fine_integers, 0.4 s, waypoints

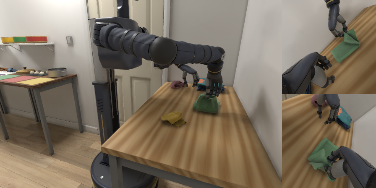R 544 -34 890, -3 -25 -97, 11 96 -25, 4, tips 16 39 123, 21 58 124, 4 59 124, -13 55 121, -28 58 109. L 437 152 893, 13 -4 -99, -96 25 -14, 28, tips 15 -25 124, 21 -68 125, 4 -68 125, -12 -69 121, -28 -71 109. Base. Camera 513 -878 1172, -36 87 -32, 93 38 -2
54405,-3422,89013,-1805,-30930,3969,430,1601,3929,12251,2115,5787,12424,350,5932,12429,-1264,5508,12130,-2769,5750,10887,43652,15215,89253,-18643,24238,-1713,2798,1484,-2527,12425,2100,-6835,12544,395,-6814,12514,-1242,-6873,12149,-2770,-7051,10931,0,0,0

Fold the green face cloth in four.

54846,-196,89011,-1785,-30703,5436,0,1597,4656,12024,2080,5262,12251,368,5723,12347,-1265,5566,12130,-2781,5808,10888,43667,15206,89271,-18645,24242,-1719,2800,1491,-2560,12429,2095,-6803,12548,398,-6796,12516,-1239,-6855,12142,-2762,-7050,10932,-8,0,3
